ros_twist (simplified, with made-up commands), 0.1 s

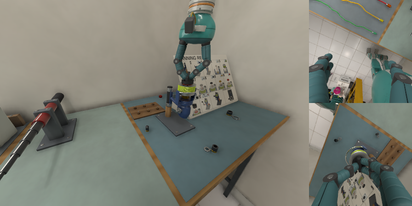R 329 -381 212, 5 1 -100, 96 27 6, 2, tips 0 -12 144, 12 7 146, -12 8 146. L 290 342 337, 1 0 -100, 10 -100 0, 126, tips 0 75 145, 12 -74 147, -12 -74 147. Base. Head -46 26. Camera 172 -67 273, 63 -65 -43, -72 -70 0

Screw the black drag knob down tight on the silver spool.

right_twist: {linear: {x: -0.001, y: 0.011, z: -0.002}, angular: {x: 0.06, y: -0.07, z: -2.01}}
right_gripper: {position: 0.000}
right_thumb: {thumb_x: 0.000, thumb_y: 0.000, thumb_z: 0.000}
right_index: {index_x: 0.000, index_y: 0.000, index_z: 0.000}
right_middle: {middle_x: 0.000, middle_y: 0.000, middle_z: 0.000}
left_twist: {linear: {x: 0.000, y: 0.000, z: 0.000}, angular: {x: 0.00, y: 0.00, z: 0.00}}
left_gripper: {position: 0.126}
left_thumb: {thumb_x: 0.000, thumb_y: 0.000, thumb_z: 0.000}
left_index: {index_x: 0.000, index_y: 0.000, index_z: 0.000}
left_middle: {middle_x: 0.000, middle_y: 0.000, middle_z: 0.000}
cmd_vel: {linear: {x: 0.000, y: 0.000}, angular: {z: 0.00}}
head: {pan: 0.00, tilt: 0.00}
